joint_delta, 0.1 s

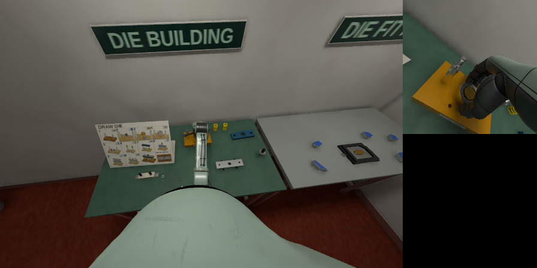R joints 6 19 88 5 -69 -9, 709 -37 51, 3 -2 -100, 100 4 3, 54, tips 20 19 149, 31 91 150, 8 92 150, -14 52 67. Torso joints 723. Base. Head -6 52. Camera 105 -8 846, 61 -6 -79, -10 -99 0

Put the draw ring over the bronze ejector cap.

R500499501500500500505t500498500i500503500m500503500r500500500
